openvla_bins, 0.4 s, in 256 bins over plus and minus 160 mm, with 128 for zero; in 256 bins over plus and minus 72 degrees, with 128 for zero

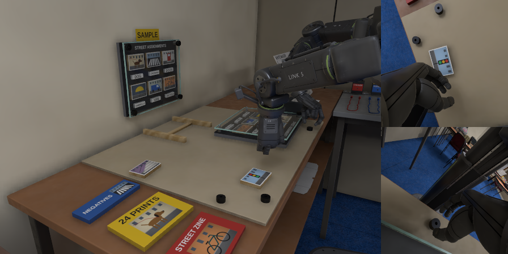R 480 -21 1109, 2 95 32, 79 18 -59, 31, tips 12 18 105, 20 61 105, 5 61 105, -8 34 55, -18 33 50. L 199 41 775, 13 32 94, 2 -95 32, 14, tips 13 -26 104, 20 -52 105, 6 -53 106, -8 -34 55, -18 -33 50. Base. Camera 394, -2 -95 -32

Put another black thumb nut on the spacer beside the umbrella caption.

128 135 130 128 128 128 52 128 132 128 128 123 128 128 120 128 128 128 128 128 128 128 128 128 128 128 128 128 45 128 128 128 128 128 128 128 128 128 128 128 128 128 128 128 128 128 128
